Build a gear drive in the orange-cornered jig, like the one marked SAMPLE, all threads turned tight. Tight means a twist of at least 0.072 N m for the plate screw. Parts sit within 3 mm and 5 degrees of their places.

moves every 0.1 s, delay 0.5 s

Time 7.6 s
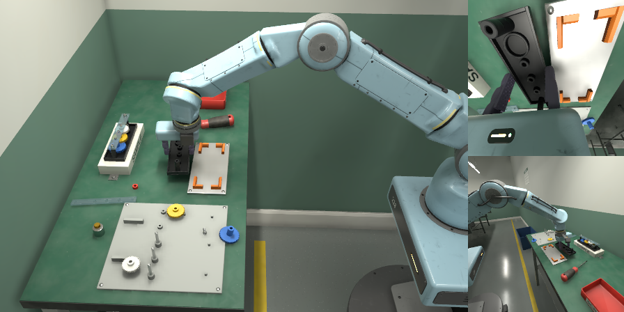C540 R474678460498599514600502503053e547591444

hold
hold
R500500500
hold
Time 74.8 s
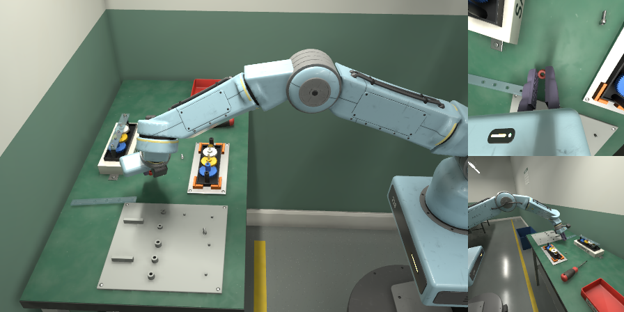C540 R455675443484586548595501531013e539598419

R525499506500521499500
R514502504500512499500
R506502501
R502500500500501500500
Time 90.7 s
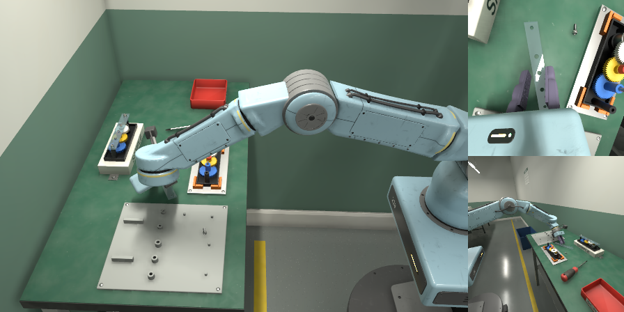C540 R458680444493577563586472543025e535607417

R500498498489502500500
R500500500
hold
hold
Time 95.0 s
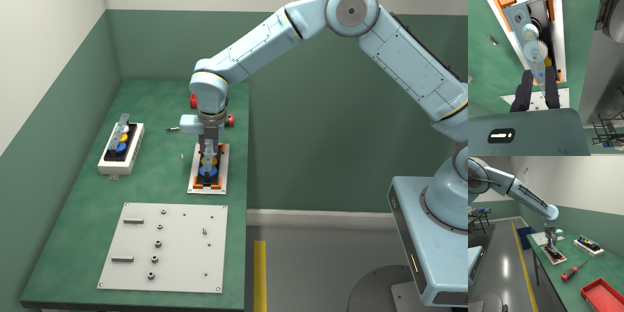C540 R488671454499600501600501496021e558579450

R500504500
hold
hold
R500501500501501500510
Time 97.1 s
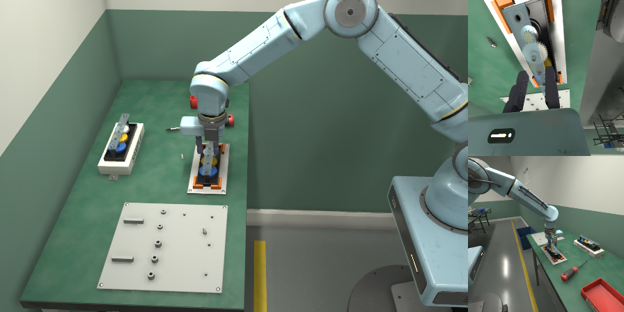C540 R488671454499600501600501492029e558578449

R486504506500547500500
R486504506500547500500
R486504506500548500500
R486504506500548500500
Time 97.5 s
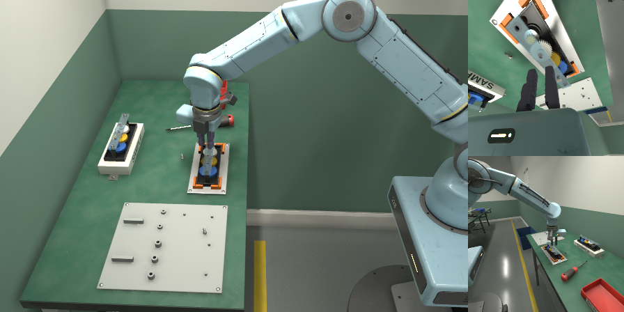C540 R484669456499600502587501450014e556580446

R486504506500547500500
R486504506500547500500
R486504506500547500500
R487504506501547500500
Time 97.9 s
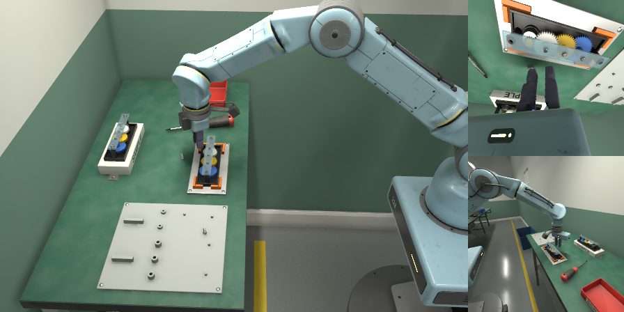C540 R478671459500600501532501405014e550585441

R487505506501545500500
R488505506500540501500
R491504504500529501500
R495502502500517500500
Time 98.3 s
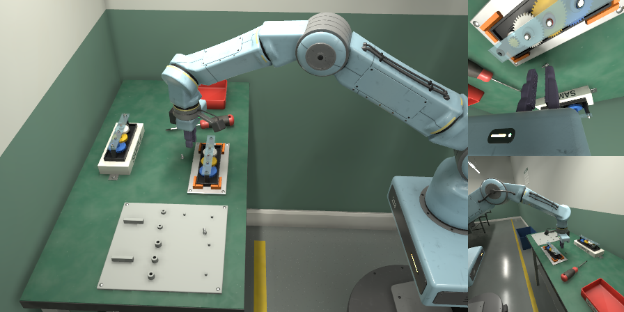C540 R471673462500600501453501412014e543595437

R498501501500508500500
hold
hold
hold
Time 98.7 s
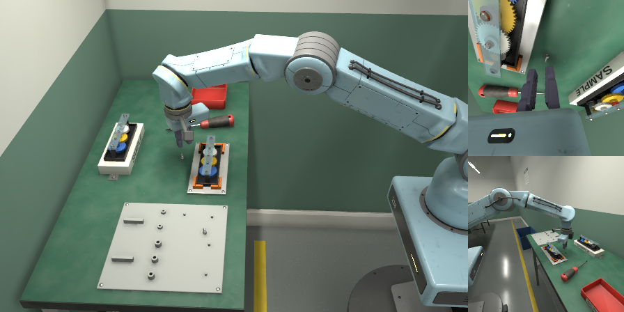C540 R466674464500600501412500452014e540602435

R500504499500502500500
R500508499500506500500
R500514498500509500500
R500518497500511500500
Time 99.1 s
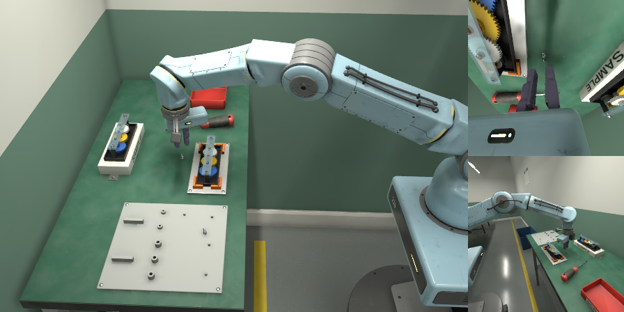C540 R465675464500600501406500467014e539604435

R500519497500509500500
R501517498500506500500
R501511499500503500500
R501505500
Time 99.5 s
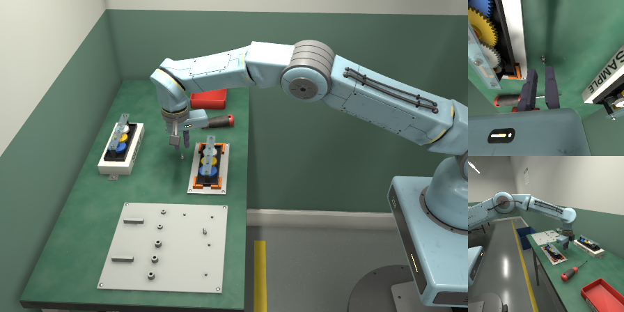C540 R465677464500600501404500473014e538605435

hold
R500501500
R500501500500500500486
hold
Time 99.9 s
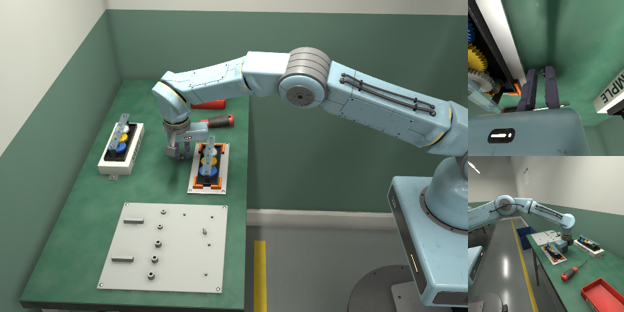C540 R465685463500600501401500485014e537608434

hold
hold
hold
hold
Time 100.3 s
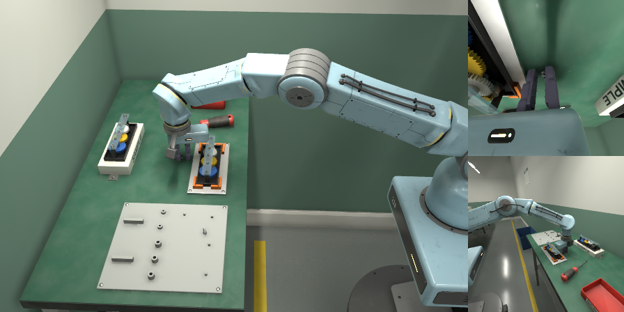C540 R465686463500600501401500485012e537609434

R500495500
R500489500500498500500
R502484498503492498500
R504483496507484497500
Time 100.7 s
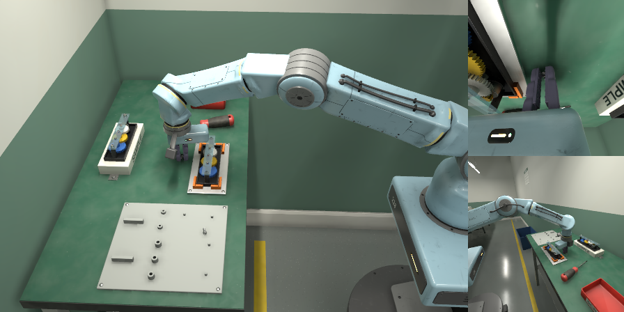C540 R465686463500600501401500485008e537609434

R507486492511474495500
R509490490515465493500
R510493488517460490500
R511493488518458488500
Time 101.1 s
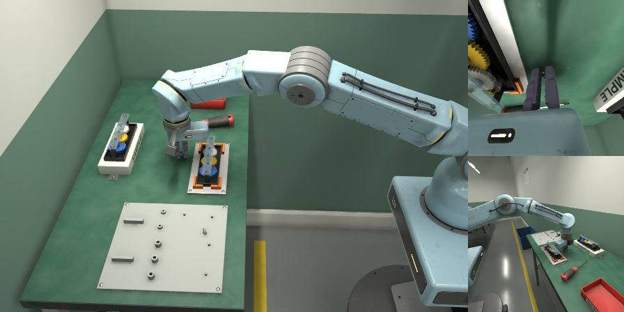C540 R465683463500600502402500482008e537607433

R511493488518459485500
R511492487517460482500
R510493488517462479500
R510493488517463476500
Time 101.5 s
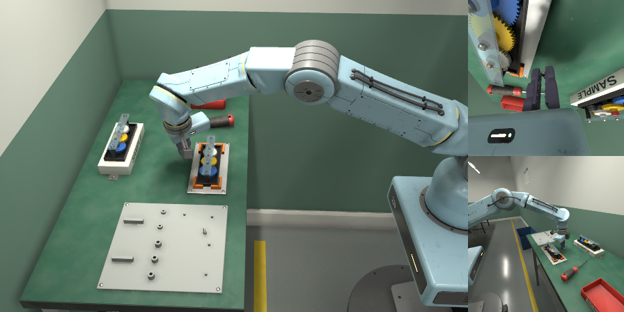C540 R469677459504598521419516444008e538601426

R510493487517465474500
R510492487517467472500
R510492487517470469500
R510493488516472467500
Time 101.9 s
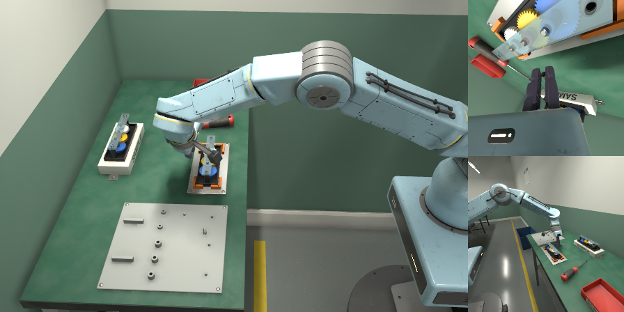C540 R473674454506587548472548417008e541594412

R510493487516475466500
R510491487516477464500
R510492487516480462500
R510493487517483462500
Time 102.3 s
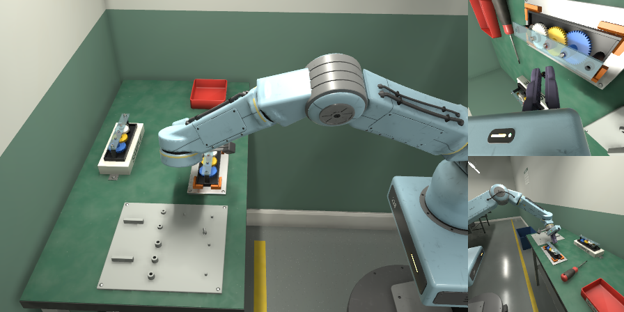C540 R478671448506569572538565435008e543594398

R508496488516487467500
R506500491514491475500
R504504495509495485500
R502505498505497493500
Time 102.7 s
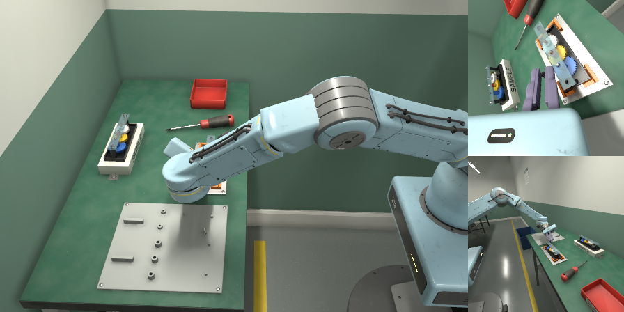C540 R482667443507545589587541472008e544597386

R501504499
hold
hold
hold
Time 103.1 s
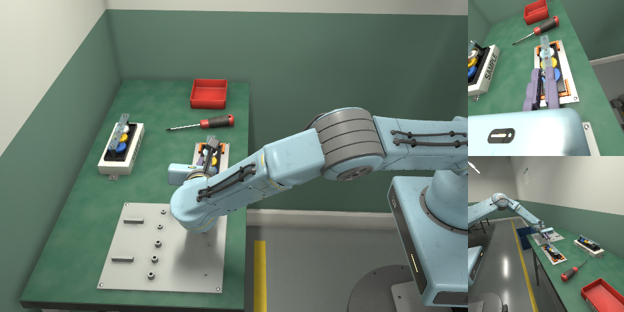C540 R485666438505521598600503494008e545604375

R499502501
R499504501500499501500
R499505500
R500505499500500501500
hold
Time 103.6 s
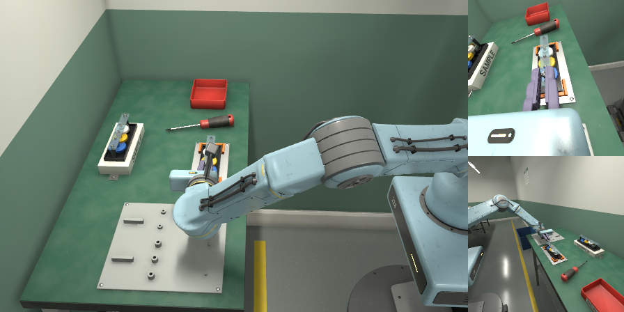C540 R485667437504519598600499496008e545607373

hold
hold
R500500501
R501501501
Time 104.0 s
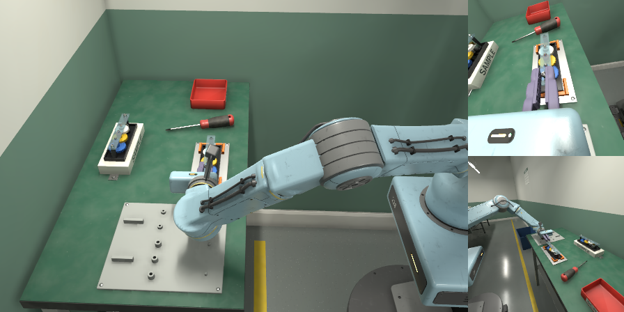C540 R485669438503519598600500496008e545608373

R501502501
R500503500
R500503500
hold
hold
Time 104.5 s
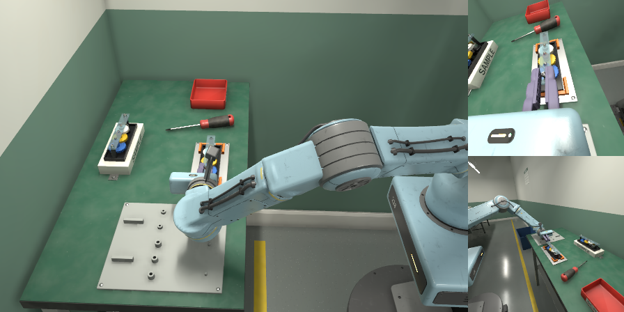C540 R485670438504519598600501496008e544608373

R500500500500500500510
R500500500500500500508
hold
hold
